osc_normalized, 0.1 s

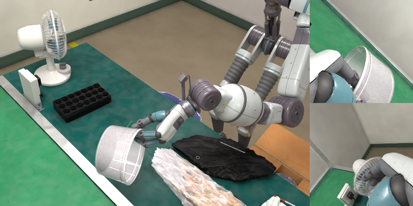R 683 -407 423, 74 32 -60, 24 -95 -20, 119, tips 21 -14 152, 30 130 154, 6 130 155. L 949 37 187, 42 -79 -44, -79 -56 26, 0, tips 22 -48 153, 31 -68 155, 5 -66 154. Camera 1494 544 961, -59 -47 -66, -67 74 6

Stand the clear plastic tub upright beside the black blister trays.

[0.000, 0.000, 0.000, 0.000, 0.000, 0.000, -1.00, 0.000, 0.000, 0.000, 0.000, 0.000, 0.000, 0.000, 0.000, 0.000, 0.000, 0.000, 0.000, 0.000, 0.000, 0.000, 1.00, 0.000, 0.000, 0.000, 0.000, 0.000, 0.000, 0.000, 0.000, 0.000]
